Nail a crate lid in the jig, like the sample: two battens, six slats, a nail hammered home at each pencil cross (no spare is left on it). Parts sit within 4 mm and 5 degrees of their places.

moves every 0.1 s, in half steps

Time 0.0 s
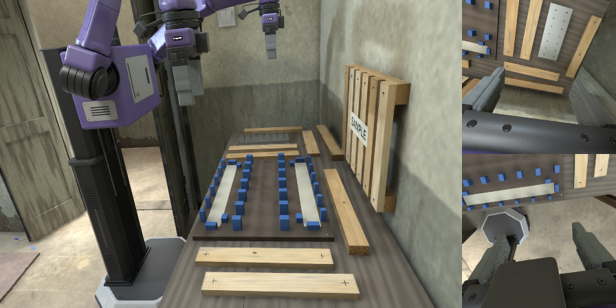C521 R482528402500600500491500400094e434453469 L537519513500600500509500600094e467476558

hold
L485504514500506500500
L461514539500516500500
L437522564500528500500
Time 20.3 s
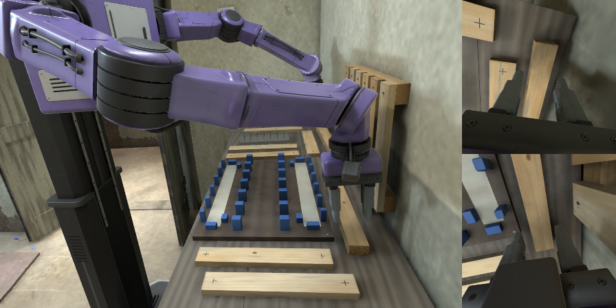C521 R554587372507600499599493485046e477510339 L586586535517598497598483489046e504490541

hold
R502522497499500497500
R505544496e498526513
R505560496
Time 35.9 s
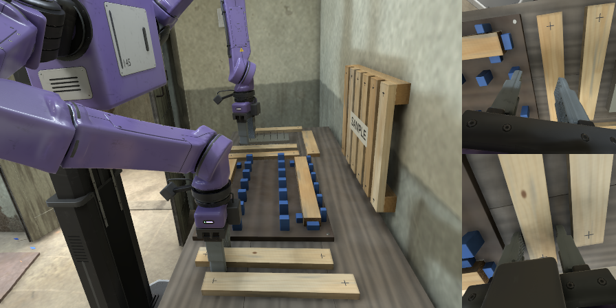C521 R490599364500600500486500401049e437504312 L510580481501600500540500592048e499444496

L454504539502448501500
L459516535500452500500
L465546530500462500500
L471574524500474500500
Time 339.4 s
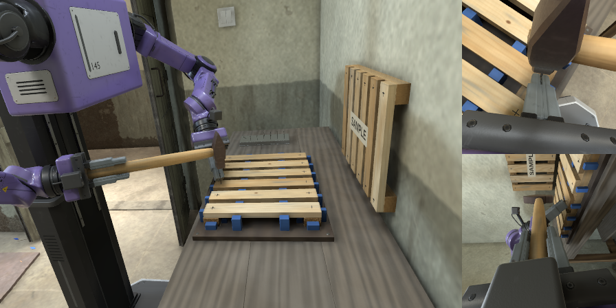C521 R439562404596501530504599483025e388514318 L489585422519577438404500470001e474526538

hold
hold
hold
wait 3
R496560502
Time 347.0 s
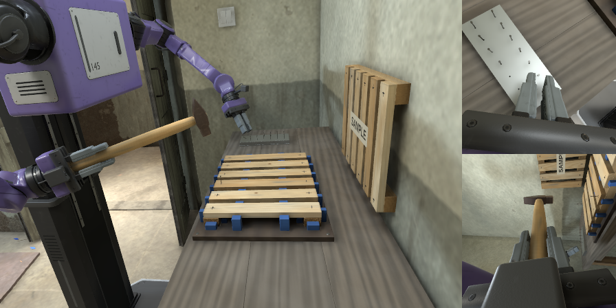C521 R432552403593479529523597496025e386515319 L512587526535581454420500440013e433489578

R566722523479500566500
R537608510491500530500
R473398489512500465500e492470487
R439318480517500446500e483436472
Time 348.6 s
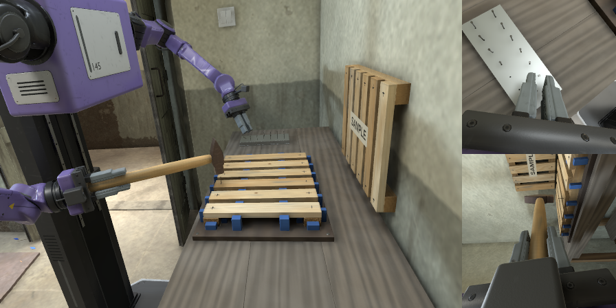C521 R436564404595490529512599492025e387521322 L512587526535581454420500440013e433489578

R457356485
R478434493
hold
hold
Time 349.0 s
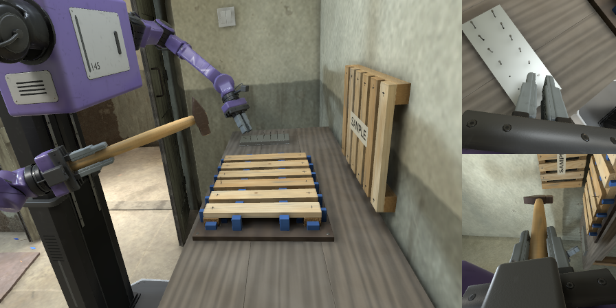C521 R432552402594479529523597496025e386514319 L512587526535581454420500440013e433489578

hold
hold
hold
R500498500502500494500
R500494500
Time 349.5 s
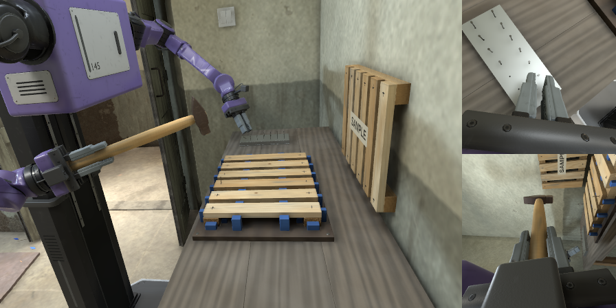C521 R432552402594479529523597496025e386514319 L512587526535581454420500440013e433489578

R497488501501500491500
R520566509493500514500
R561712524478500560500e506568531
R556696521482500555500
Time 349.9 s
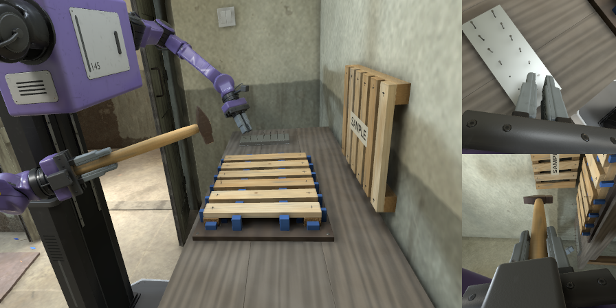C521 R434561404595489529514599492025e387518320 L512587526535581454420500440013e433489578

R500498500501500496500
R452336482517498446500
R443322481515500450500
R489468498506500485500
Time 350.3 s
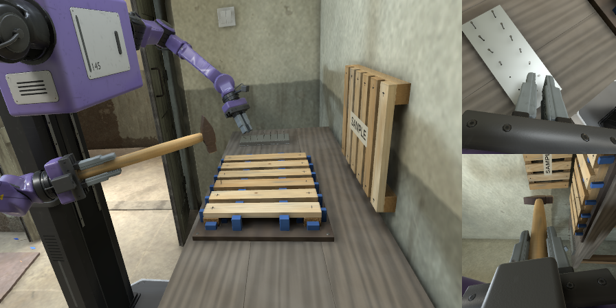C521 R433556403594482529520598494025e386516319 L512587526535581454420500440013e433489578

R550680519484500552500e508558527
R554688520483500556500e508556524
R501494498501500496500e496498499
R452336482519500447500e488448475
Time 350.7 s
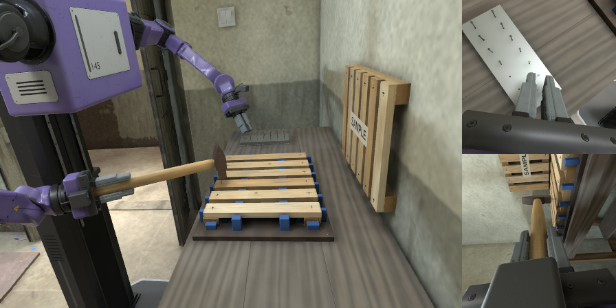C521 R438573405595497530506599490025e387523323 L512587526535581454420500440013e433489578

R444322479517500451500e493436468
R489468498506500485500e497496498
R551682521485500550500e509560526
R556688521482500555500
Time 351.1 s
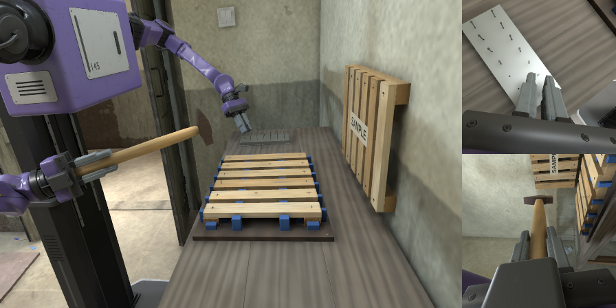C521 R434562404595489529514599492025e386518320 L512587526535581454420500440013e433489578

R503494499502500494500
R452336482517500446500
R443324481517500451500
R489468498506500485500
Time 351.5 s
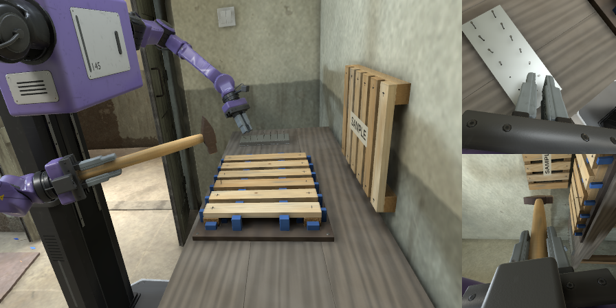C521 R433556403594483529520598494025e386516319 L512587526535581454420500440013e433489578

R550680519484500552500e508558527
R554688520483500556500e506556526
R501494498502500494500e494498498
R449338482517500446500
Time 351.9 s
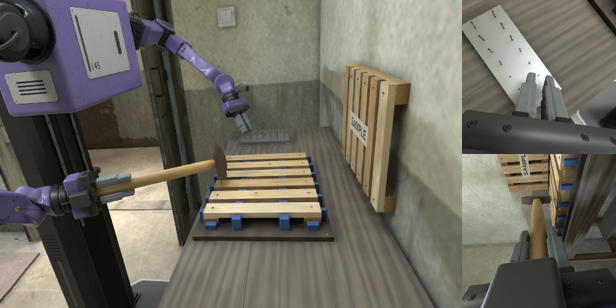C521 R439573405596497529506599490025e387523323 L512587526535581454420500440013e433489578

R443324481517500451500
R489468498506500485500
R551680521484500552500
R556688521483500556500
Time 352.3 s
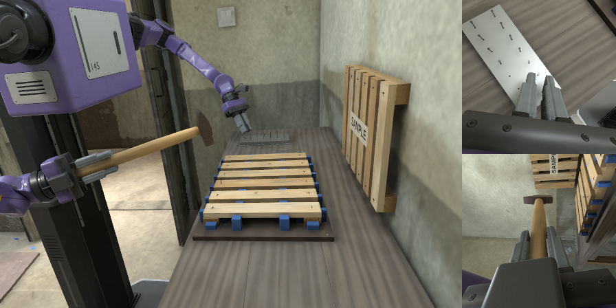C521 R434562404595489529514599492025e386518320 L512587526535581454420500440013e433489578

R501494498502500494500e497498498
R450336481517498446500
R441322479517500451500
R488466499506500485500
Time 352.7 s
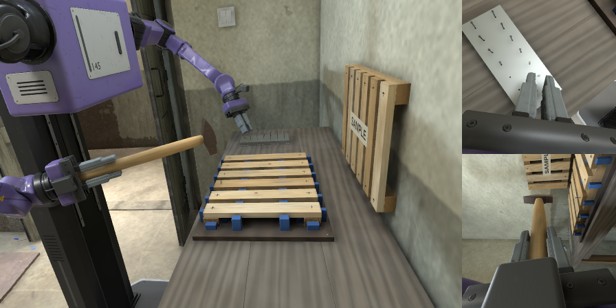C521 R433557403594483529520598494025e386516319 L512587526535581454420500440013e433489578

R551680521484500552500e508558527
R556688521482500555500
R501494498502500494500
R450336481517500446500
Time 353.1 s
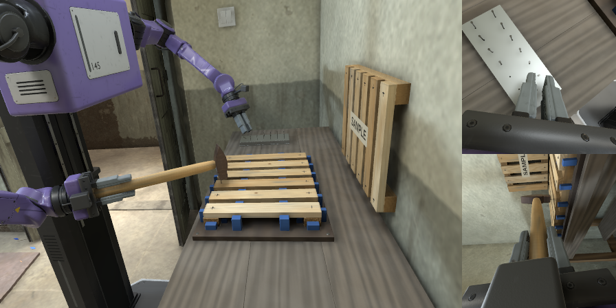C521 R439574405596497529507599489025e387523323 L512587526535581454420500440013e433489578

R441322479517500451500
R489468498505500486500
R551680521484500552500e509558526
R557690519482500558500e506556526
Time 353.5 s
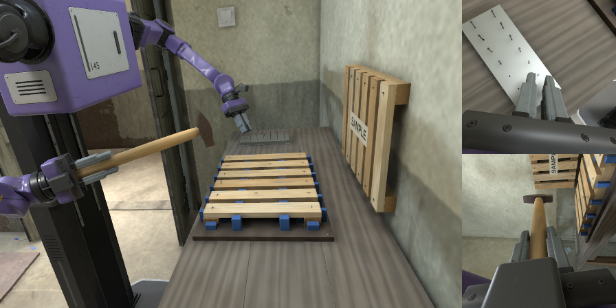C521 R434563404595489529514599492025e386519321 L512587526535581454420500440013e433489578

R504504501501500498500e494500498
R454350483517498451500
R445336482515498452500
R466394489
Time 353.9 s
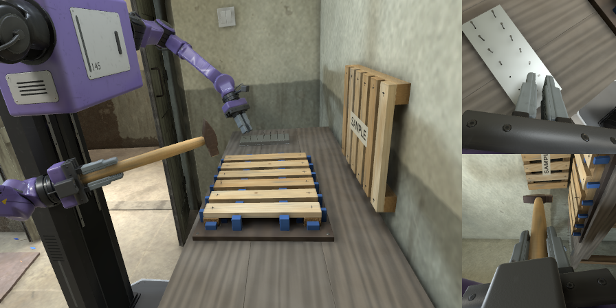C521 R433559403594483529519598494025e386517320 L512587526535581454420500440013e433489578

R486456495506500485500
hold
hold
R500494500
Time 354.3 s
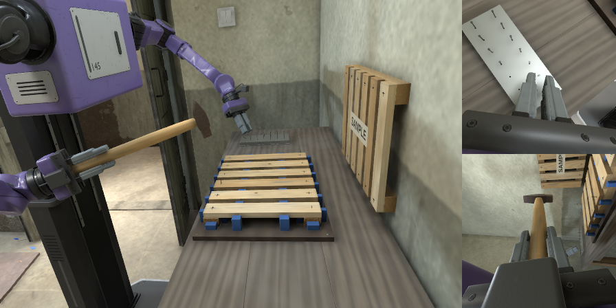C521 R432554403593479529523597495025e386516319 L512587526535581454420500440013e433489578

hold
R500494500502500494500
R497488501501500491500
R504504505498500496500
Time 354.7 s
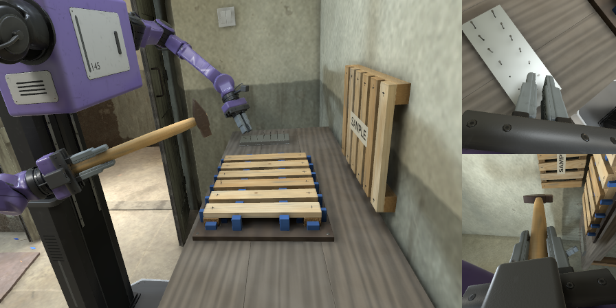C521 R432553403593478529524597495025e386515319 L512587526535581454420500440013e433489578

R539630517485500536500
R567734526477500569500
R533610513490500529500e503534514
R471398490512498465500e494468484
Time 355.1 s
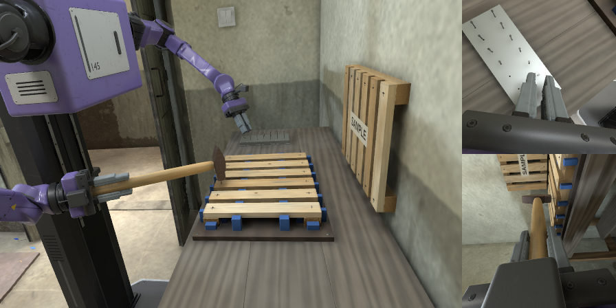C521 R439574405596499530505599488026e387523323 L512587526535581454420500440013e433489578

R441318479517498446500e485434468
R460370487514500459500e492458480
R520580509495500518500e503530514
R564722524479500566500e512570532
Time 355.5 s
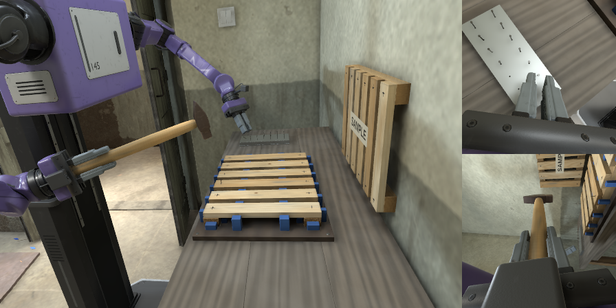C521 R433557403594482530521598493025e386517320 L512587526535581454420500440013e433489578

R534608511491500530500
R473398489512500465500
R441316479518500445500
R460370487511500462500
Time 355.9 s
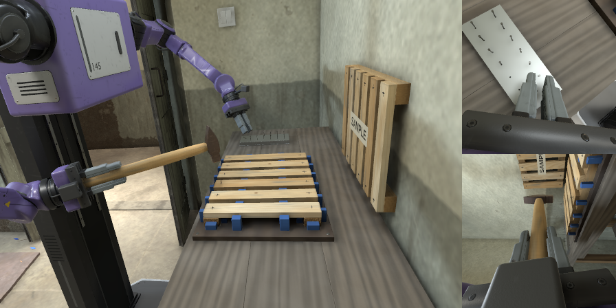C521 R434560404594484530519598492025e386518320 L512587526535581454420500440013e433489578

R520580509491500523500e500522510
R564722524478500567500e506564531
R534608511491500530500
R472396488513500463500
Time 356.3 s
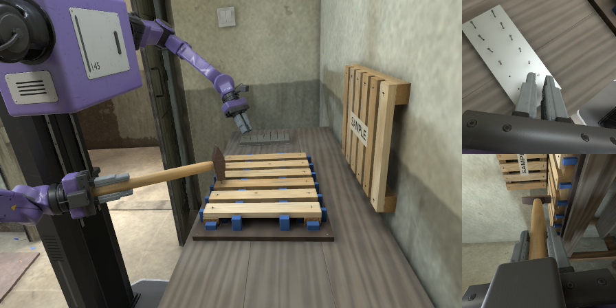C521 R439575406595499530505599488026e386523323 L512587526535581454420500440013e433489578

R440316478517500446500
R461370486512500465500
R520580509492500526500
R564722524479500570500e510566531
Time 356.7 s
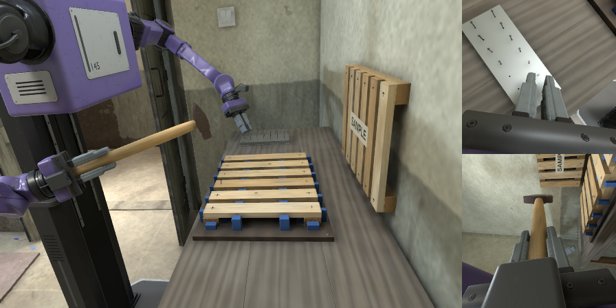C521 R433558403594482530521598493025e386517320 L512587526535581454420500440013e433489578

R534608511490500532500e502532516
R472396488511500466500e492468487
R440316478517500446500
R460370487512500465500
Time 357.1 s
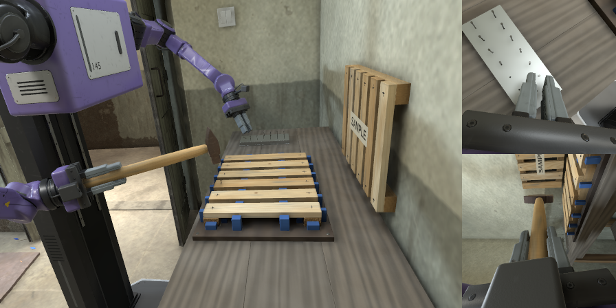C521 R434560404594485530518598492025e386518320 L512587526535581454420500440013e433489578

R520580509493500524500
R564720524480500569500e512568532
R535606512490500532500e502534516
R473396489511500466500e492470487
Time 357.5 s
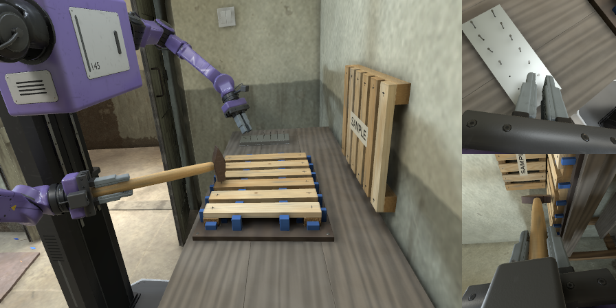C521 R439575406595500530504599488026e387523323 L512587526535581454420500440013e433489578

R440316478516500448500
R460370487512500465500
R520580509492500526500
R564722524480500569500
